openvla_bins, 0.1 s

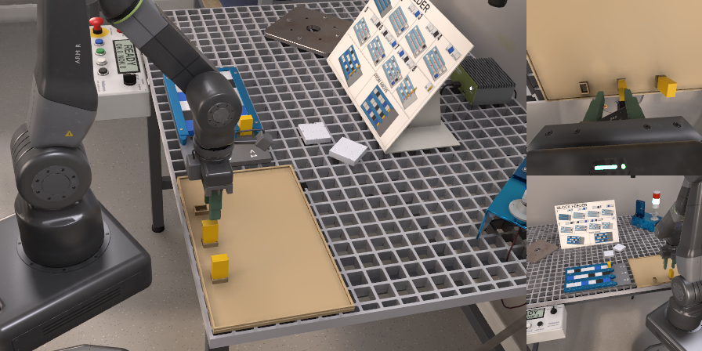R -92 54 1221, -6 77 64, 24 63 -73, 34. Camera 1771, 6 -77 -63

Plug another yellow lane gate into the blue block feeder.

127 130 126 128 128 128 78
